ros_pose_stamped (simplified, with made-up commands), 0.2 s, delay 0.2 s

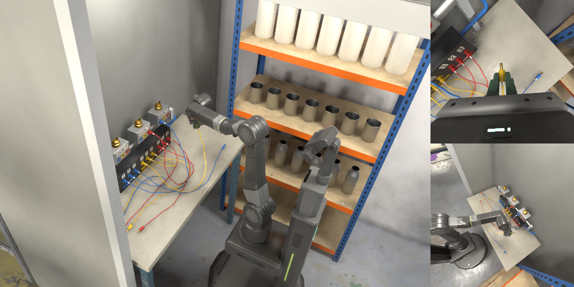R 547 -237 984, 29 -24 -93, -62 -79 0, 12. Base. Camera -249 1150 2256, 33 -68 -66, -88 -47 4
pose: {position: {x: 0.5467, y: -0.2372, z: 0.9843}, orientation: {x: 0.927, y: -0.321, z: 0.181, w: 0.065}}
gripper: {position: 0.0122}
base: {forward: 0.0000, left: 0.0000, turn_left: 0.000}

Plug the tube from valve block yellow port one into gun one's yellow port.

pose: {position: {x: 0.5834, y: -0.2047, z: 1.0174}, orientation: {x: 0.966, y: -0.176, z: 0.186, w: 0.035}}
gripper: {position: 0.0005}
base: {forward: -0.0002, left: 0.0000, turn_left: 0.000}
